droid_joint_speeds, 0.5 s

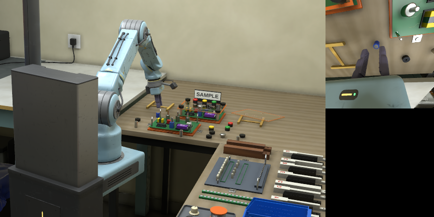R joints -17 55 0 74 -31 60 -99, 676 141 63, 6 -19 -98, -95 -32 0, 26. Torso joints 576. Base. Camera -1338 -1069 775, 82 48 -30, 52 -85 4

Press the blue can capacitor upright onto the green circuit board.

[0.21, 0.03, 0.21, -0.01, 0.19, -0.02, -0.19, 0.63, 0.000, 0.000, 0.000, 0.000]
